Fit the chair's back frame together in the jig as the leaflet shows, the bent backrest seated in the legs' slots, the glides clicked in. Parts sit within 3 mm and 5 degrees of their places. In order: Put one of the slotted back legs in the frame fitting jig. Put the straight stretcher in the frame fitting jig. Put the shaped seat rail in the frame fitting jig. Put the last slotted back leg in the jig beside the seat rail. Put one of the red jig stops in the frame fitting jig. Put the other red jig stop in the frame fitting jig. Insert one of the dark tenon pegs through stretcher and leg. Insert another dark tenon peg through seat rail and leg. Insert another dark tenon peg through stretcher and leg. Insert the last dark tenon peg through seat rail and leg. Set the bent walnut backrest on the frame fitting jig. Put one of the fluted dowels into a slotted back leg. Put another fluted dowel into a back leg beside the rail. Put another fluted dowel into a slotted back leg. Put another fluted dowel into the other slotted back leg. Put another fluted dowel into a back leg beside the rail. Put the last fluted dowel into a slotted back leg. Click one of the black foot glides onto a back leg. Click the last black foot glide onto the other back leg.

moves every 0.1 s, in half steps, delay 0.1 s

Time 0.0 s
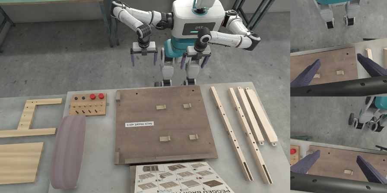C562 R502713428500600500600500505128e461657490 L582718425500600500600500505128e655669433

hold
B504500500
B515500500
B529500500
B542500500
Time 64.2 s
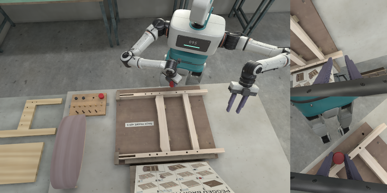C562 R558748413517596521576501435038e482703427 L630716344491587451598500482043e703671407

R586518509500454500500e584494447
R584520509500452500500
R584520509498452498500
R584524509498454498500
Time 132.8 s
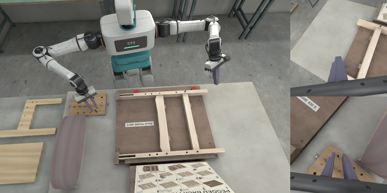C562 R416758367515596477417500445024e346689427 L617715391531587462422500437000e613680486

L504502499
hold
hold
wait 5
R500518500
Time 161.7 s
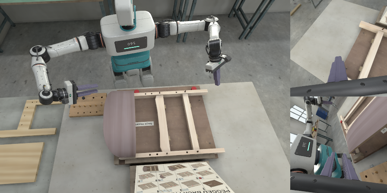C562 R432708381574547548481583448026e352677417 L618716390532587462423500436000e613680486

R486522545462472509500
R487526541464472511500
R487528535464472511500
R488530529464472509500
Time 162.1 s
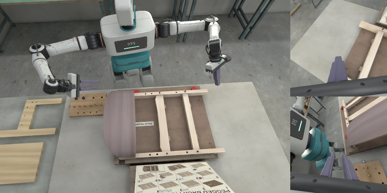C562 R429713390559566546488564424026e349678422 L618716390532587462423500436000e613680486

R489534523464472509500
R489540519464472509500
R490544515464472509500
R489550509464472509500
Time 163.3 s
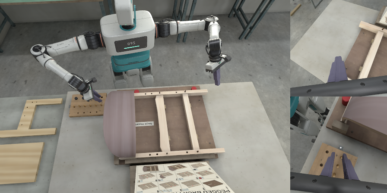C562 R424757384526596510532502405026e347682424 L618716390532587462423500436000e613679486

R500522484
hold
hold
hold
hold
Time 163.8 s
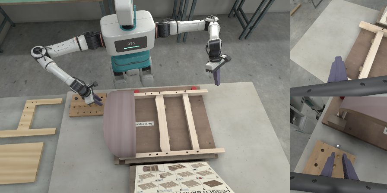C562 R424762382526596509532500405026e349682421 L618716390532587462423500436000e613679486

hold
R500500500
R500502498
hold
R500500500
hold
R500502500
R498516500500498500500
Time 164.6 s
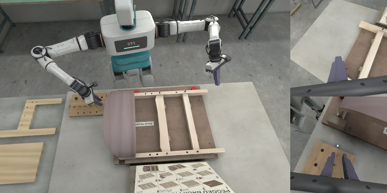C562 R424762381526596509531500405026e349682421 L618716390532587462423500436000e613679486

R498532502
R500536502
R500528500
R498516500
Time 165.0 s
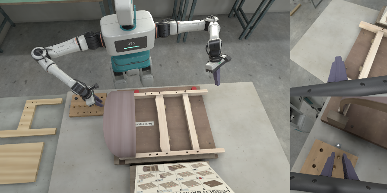C562 R424768382526596509532500405026e349683420 L618716390532587462423500436000e613679486

hold
R500500500
R500500500498500500474
hold
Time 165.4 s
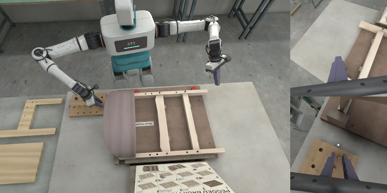C562 R424769382526596509532500405026e349683420 L618716390532587462423500436000e613679486

R500500500
hold
hold
hold
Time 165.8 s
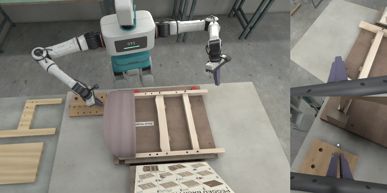C562 R424769382526596508532499405008e349683420 L618716390532587462423500436000e613679486

R500478500
R500452500
R504424501
R508404501
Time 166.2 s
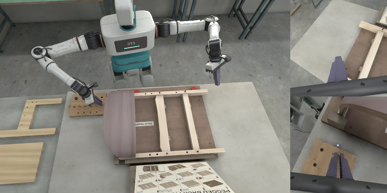C562 R424762382526596508532499405008e349683422 L618716390532587462423500436000e613679486

R514390504502500500500
R522384505
R533384508
R545388510
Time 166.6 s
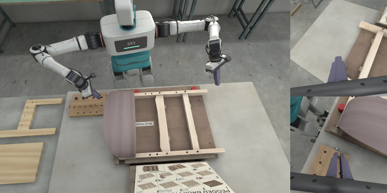C562 R427738382526596508532499405008e349679422 L618716390532587462423500436000e613679486

R563398514e537440461
R580412519
R598434521
R612458525
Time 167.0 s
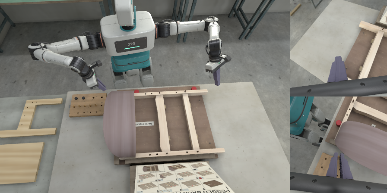C562 R445716386525596508532500405008e360664410 L618716390532587462423500436000e613680486

R617484528e580442448
R619504528e585448451
R616524525e591462452
R614542523e595476454
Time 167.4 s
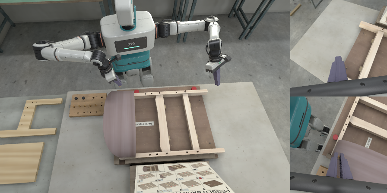C562 R468714392525596509532500405008e375654401 L618716390532587462423500436000e613680486

R608558522
R602566522
R594578521
R584588517
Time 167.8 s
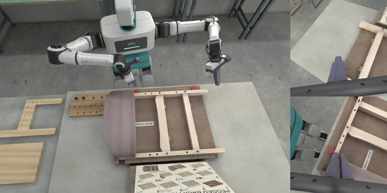C562 R491727397525596509532500405008e397650392 L618716390532587462423500436000e613680486

R569594515e582524475
R549594511e567528481
R530574504e544528486
R514552500e523522491
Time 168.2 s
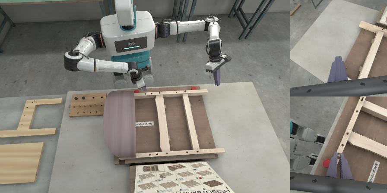C562 R505748400526596509532500405008e417657385 L618716390532587462423500436000e613680486

R504526501
R500508500
hold
hold
hold
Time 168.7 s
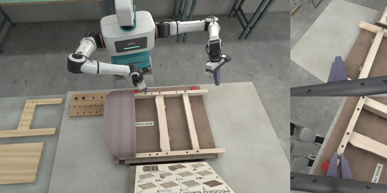C562 R505751400526596509532500405008e419658384 L618716390532587462423500436000e613680486

hold
R500512498
R500522498
R500524500
R500518500
